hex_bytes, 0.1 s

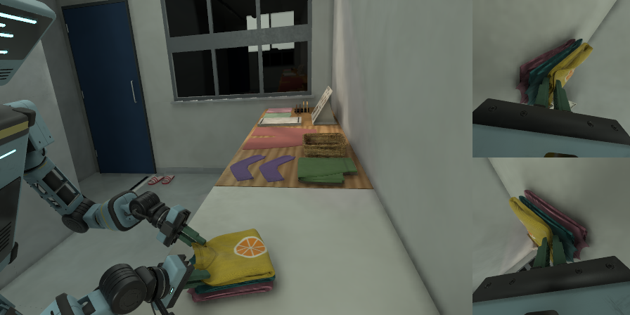R -118 498 591, 63 46 63, -53 85 -9, 8. L -141 496 730, 80 45 -39, 52 -85 10, 10. Base. Camera 556, -2 31 95, 100 7 0

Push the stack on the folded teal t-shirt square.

7FA7F37F57FD7FB80AE457FD8107F7800800800CBF800800800
